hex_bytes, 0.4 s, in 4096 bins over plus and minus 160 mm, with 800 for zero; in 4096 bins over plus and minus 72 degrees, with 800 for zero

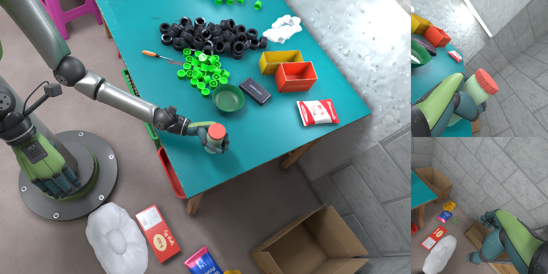R -268 691 210, 1 100 0, 64 0 -77, 80, tips 15 0 125, 21 94 126, 4 94 126, -13 94 122, -27 94 107. L 145 841 345, 57 6 -82, -82 5 -57, 2, tips 17 -33 121, 20 -56 123, 5 -43 122, -12 -49 119, -28 -64 109. Camera 953, 9 91 41, 99 -10 0

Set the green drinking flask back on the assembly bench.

8008008008008008002C080080080080080080080080080080080080080080080062A60C9398767F27F8FFF800800800800800800800800800800800800800800800
